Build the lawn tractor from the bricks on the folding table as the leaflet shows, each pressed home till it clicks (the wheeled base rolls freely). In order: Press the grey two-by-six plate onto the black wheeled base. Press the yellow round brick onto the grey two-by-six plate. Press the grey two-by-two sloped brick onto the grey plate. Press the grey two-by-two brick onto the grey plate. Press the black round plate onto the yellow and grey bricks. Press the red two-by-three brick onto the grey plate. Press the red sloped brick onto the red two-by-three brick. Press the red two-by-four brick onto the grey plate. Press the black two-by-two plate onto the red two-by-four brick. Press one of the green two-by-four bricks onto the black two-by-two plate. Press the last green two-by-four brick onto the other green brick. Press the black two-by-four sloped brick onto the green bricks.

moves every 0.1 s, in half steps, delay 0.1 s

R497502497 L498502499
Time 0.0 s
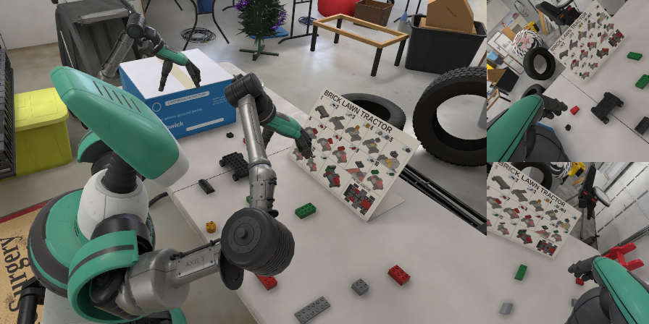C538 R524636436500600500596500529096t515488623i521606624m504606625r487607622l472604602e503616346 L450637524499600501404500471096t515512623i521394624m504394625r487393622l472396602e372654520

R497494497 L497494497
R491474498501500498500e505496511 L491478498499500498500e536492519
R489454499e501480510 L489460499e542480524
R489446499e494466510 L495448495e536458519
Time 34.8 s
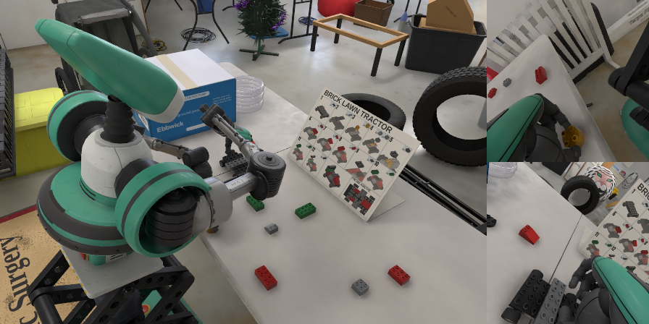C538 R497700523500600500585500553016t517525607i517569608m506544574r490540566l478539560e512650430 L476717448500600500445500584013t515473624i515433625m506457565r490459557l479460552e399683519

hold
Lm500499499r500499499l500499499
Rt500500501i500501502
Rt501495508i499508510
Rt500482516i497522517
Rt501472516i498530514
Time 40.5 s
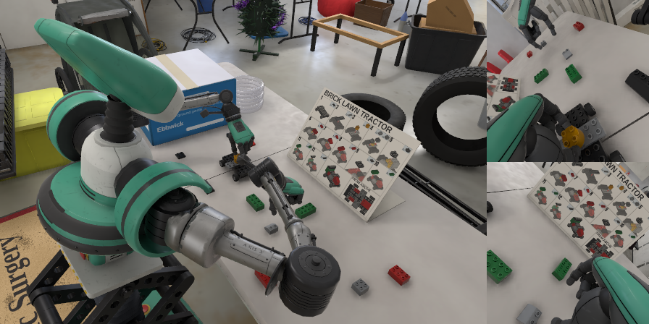C538 R531695449500600500575500567035t515513624i515581625m506544574r490540566l479539560e527642346 L497707523500600500445500583014t515473624i515433625m506455562r489457556l478458551e403666528

hold
L496508499
L496512499
L496516499
L498520499
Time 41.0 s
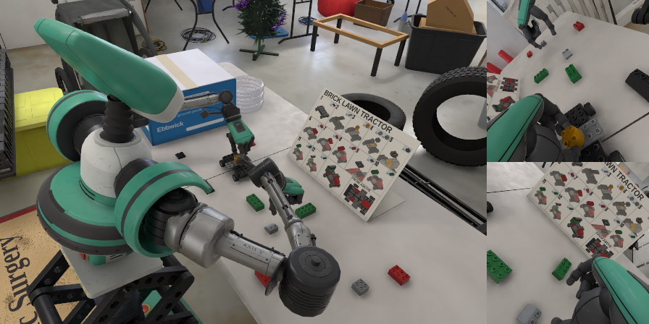C538 R531695449500600500575500567035t515513624i515581625m506544574r490540566l479539560e527642346 L496707523500600500445500583014t515473624i515433625m506455562r489457556l478458551e403667528

L498520499
L496522499
hold
hold
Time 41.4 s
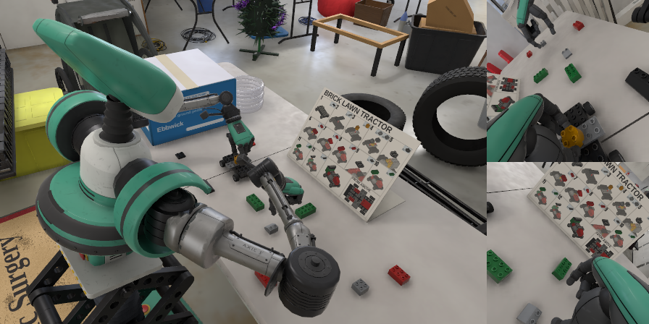C538 R531695449500600500575500567035t515513624i515581625m506544574r490540566l479539560e527642346 L497708523501600500445500584014t515473624i515433625m506455562r489457556l478458551e403667528

R494510500500502500500 L496516501t502478493i503522493
R489520499500506500500 L496510501t501492498i501508498
R482530496500512500500 L496506501t500501500i500499500
R478538495500516500500 L496502501t500501500i500499500
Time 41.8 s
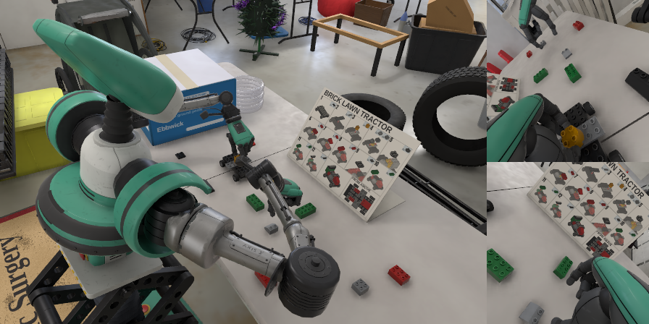C538 R529698449500600500577500564035t515513624i515581625m506544574r490540566l479539560e528644347 L497708523500600500445500584015t515474624i515433625m506455562r489457556l478458551e403667528

R476542494500516500500 L496500499t500502500i500498500
R476542494500516500500 L496498499t500502500i500498500
R482538494 L498496499t500506500i500495500m500501502r500501501l500501501
R491528496499504498500 L498492499t500508500i500492500m500501506r501503503l500500503
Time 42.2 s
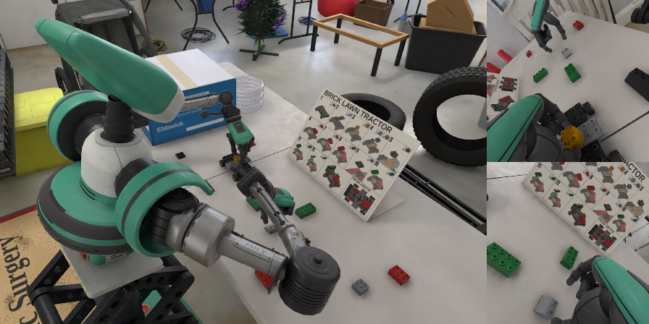C538 R525706448500600500584500555035t515513624i515581625m506544574r490540566l479539560e528648351 L496708523500600500445500583019t515476624i515430625m506455562r489457556l478458551e403667528

R497516497 L497484497i500494500r500502506l500501504
R498506499500500500500 L496476499m500500506r500501504l501502506
L496468509500496500500m500500506r500500503
L493466520500490500500r500500502l500501502
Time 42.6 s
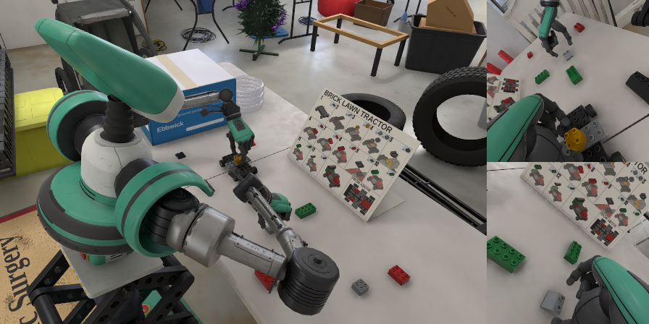C538 R524709448500600500584500554035t515513624i515581625m506544574r490540566l479539560e528649351 L496704524500600500445500583029t514484624i515423625m506456569r490460561l478460556e403665529

L491474537500478500500m500500504r500500502l500500502
L489486553500464500500r500500502
L486494566500452500500r500500502
L485498574500448500500r500500502
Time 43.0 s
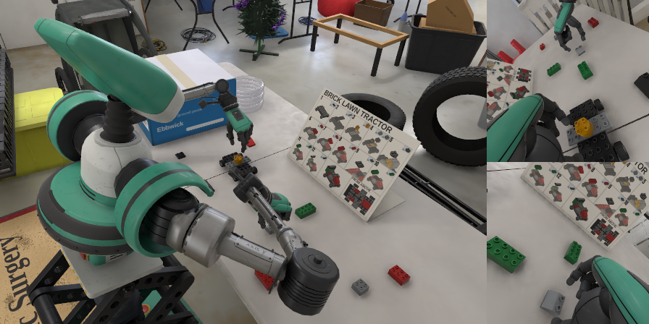C538 R524709448500600500584500554035t515513624i515581625m506544574r490540566l479539560e528649351 L495698533500600501429499570029t514484624i515423625m506456574r490460564l478460559e398663530

L484500581499444498500r500500502l501501501
L485500583499442498500e487490506
L484502581500442500500
L484502581502444499500
